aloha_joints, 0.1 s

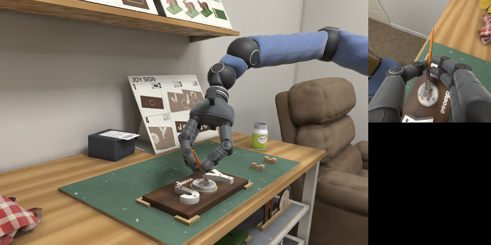R joints 107 31 -102 113 -36 30 167, 624 155 114, -26 67 -69, 93 36 0, 2, tips 0 -13 176, 15 11 177, -15 11 177. Torso joints 455. Base. Camera 239 724 345, 60 -78 -20, -79 -62 5
[1.865, 0.539, -1.778, 1.969, -0.626, 0.518, 2.921, 0.01, 0.000, -0.013, 0.176, 0.015, 0.011, 0.177, -0.015, 0.011, 0.177, 0.455, 0.000, 0.000, 0.000]

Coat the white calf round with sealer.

[1.868, 0.516, -1.785, 1.954, -0.610, 0.516, 2.933, 0.00, 0.000, 0.010, 0.164, 0.015, -0.009, 0.167, -0.015, -0.009, 0.168, 0.454, 0.000, 0.000, 0.000]
